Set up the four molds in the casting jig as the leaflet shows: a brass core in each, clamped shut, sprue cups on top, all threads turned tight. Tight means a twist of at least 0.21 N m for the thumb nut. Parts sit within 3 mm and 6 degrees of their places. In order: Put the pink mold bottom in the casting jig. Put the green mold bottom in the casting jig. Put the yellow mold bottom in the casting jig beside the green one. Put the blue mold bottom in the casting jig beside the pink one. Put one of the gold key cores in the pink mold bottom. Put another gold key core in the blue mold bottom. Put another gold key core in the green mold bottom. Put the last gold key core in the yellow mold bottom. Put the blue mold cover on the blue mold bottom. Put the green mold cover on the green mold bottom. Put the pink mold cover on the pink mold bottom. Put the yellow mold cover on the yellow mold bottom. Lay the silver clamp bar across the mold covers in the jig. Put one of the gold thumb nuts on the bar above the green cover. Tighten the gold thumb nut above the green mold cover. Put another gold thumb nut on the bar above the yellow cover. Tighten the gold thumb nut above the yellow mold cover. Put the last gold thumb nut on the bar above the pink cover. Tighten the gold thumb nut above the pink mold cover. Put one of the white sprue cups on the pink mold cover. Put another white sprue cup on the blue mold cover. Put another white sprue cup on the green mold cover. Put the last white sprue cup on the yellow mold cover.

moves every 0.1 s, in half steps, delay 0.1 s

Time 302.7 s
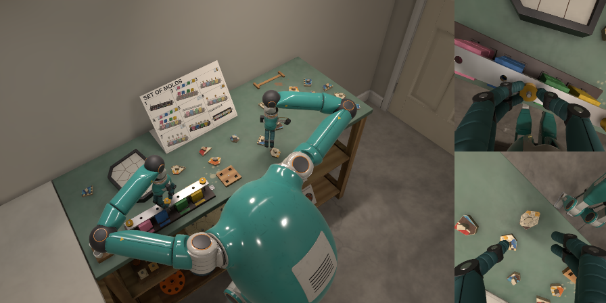C549 R526806531500600500482500402067t500457645i512542647m488542647e600761524 L418810457500600500556500583018t500518645i512483646m488482646e381765393

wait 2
Lt500485494i500512496m500512496
Lt500497499i500502499m500502499
Lt500501500i500499500m500499500
Lt500502500i500498500m500498500
Lt500503500i500497500m500497500
Lt500506500i500494500m500494500
Lt500508500i500492500m500492500
Lt500506500i500494500m500493500
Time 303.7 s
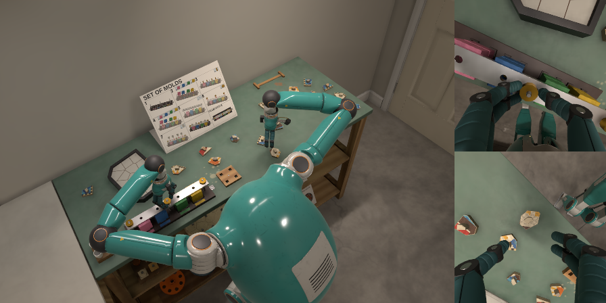C549 R526806531500600500482500402067t500457645i512542647m488542647e600761524 L418810457500600500556500583029t500523645i512477646m488477647e381765393

Li500497500m500497500
hold
hold
hold
L500478500t500502500i500498500m500499500
L495458497500496500500
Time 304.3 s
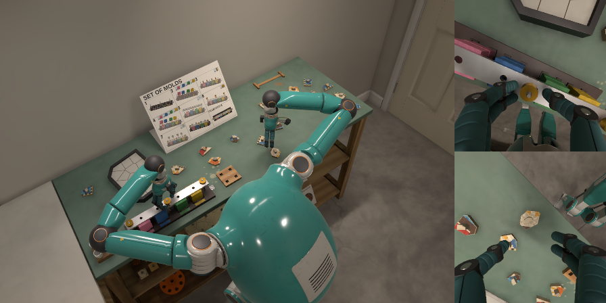C549 R526806531500600500482500402067t500457645i512542647m488542647e600761524 L417809457500600500556500583038t500528645i512473647m488472647e381764393

L476458482500474500500
L454468464500450500500m500499500
L435482452500436500500
L426496443500428500500
L421504440500424500500
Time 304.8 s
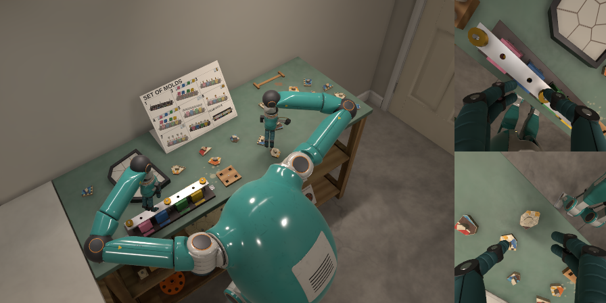C549 R526806531500600500482500402067t500457645i512542647m488542647e600761524 L404802447500600500513500599041t500530645i512471647m488471647e381759377

L421506440500424500500
L421506442500424500500
L421504442500424500500e521486429
L421504442500424500500
L421504440500426500500
